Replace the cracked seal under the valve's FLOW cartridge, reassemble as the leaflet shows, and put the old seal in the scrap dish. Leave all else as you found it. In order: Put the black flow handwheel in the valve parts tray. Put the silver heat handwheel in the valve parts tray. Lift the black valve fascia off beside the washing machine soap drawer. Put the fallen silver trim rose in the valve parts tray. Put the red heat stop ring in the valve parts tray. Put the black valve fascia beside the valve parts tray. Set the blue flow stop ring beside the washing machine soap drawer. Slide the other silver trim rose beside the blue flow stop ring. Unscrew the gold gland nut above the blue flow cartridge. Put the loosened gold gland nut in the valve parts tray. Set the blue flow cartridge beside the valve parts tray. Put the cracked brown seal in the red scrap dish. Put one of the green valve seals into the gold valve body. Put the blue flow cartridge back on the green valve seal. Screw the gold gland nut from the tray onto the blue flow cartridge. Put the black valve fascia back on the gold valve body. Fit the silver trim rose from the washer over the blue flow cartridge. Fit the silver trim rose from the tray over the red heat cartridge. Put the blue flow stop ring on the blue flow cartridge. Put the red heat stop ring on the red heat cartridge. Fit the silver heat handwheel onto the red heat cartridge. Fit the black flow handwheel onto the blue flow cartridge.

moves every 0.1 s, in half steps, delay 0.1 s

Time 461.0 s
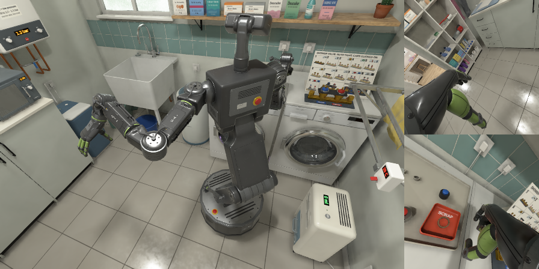C544 R640685591500600500555500583030t515516607i516578607m506543574r490540566l479539560e611687518 L372656401500600500579500561096t515512623i521394624m504394625r487393622l472396602e450628370

R405512547
R406514545
R406514545
R410518543
R421522538
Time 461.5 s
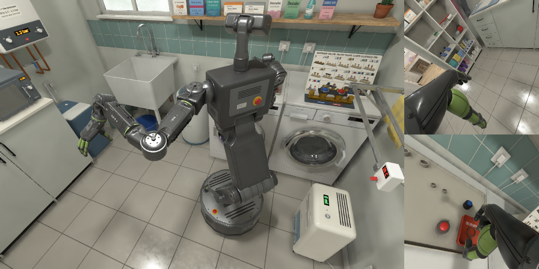C544 R611690604501600499555500584030t515516607i516578607m506543574r490540566l479539560e594688524 L371656401500600500579500561096t515512623i521394624m504394625r487393622l472396602e450628370

R446528526
R474530513
R493520505
hold
hold
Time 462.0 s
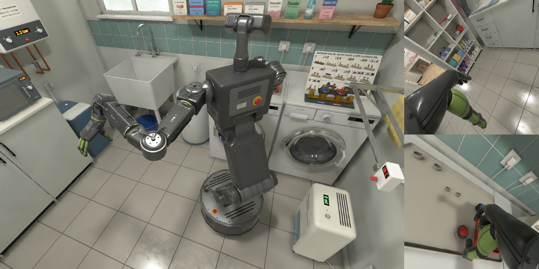C544 R603695608501600499555500584030t515516607i516578607m506543574r490540566l479539560e590688524 L371656401500600500579500561096t515512623i521394624m504394625r487393622l472396602e450628370

hold
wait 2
R504502500
hold
R504500500
hold
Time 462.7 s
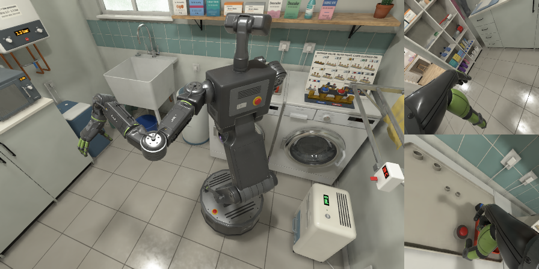C544 R604696608500600499555500584030t515516607i516578607m506543574r490540566l479539560e590688524 L371656401500600500579500561096t515512623i521394624m504394625r487393622l472396602e450628370

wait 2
Rt501500501i500501502
Rt502496508i500507510m499501511
Rt503487515i502517517m498515535
Rt498478514i504523513m499537546
Rt499478507i507517505m501557535
Ri506507500m502545514
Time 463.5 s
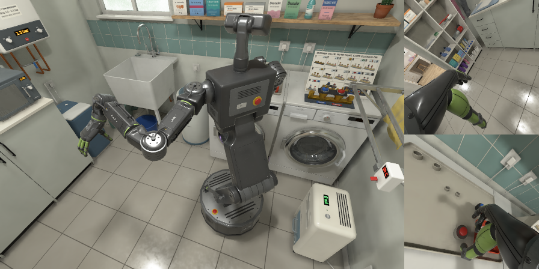C544 R604696608501600499555500584061t518502622i518598624m505558611r490540566l479539560e590688524 L371656401500600500579500561096t515512623i521394624m504394625r487393622l472396602e450628370

Rt499495500i504502500m501527502
Rt499498500m500510499
Rt499499500
R502504502t500511501i500490501m500493500
R503516504i500486501m500488500
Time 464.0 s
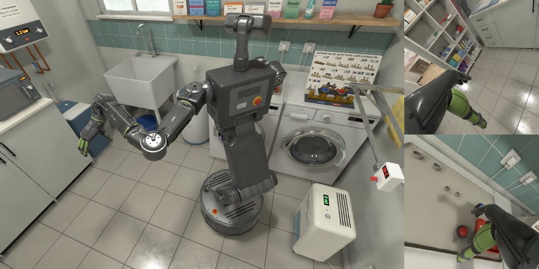C544 R604696608501600499555500584096t515488623i524606624m506606625r490540566l479539560e590688524 L371656401500600500579500561096t515512623i521394624m504394625r487393622l472396602e450628370

R505530507t500513501i500487500m500488500
R505542507i500489500m500488500
R502546502i500495500m500489500e507510479
R500540500i500496500m500495500
R502528500t500502498m500497500
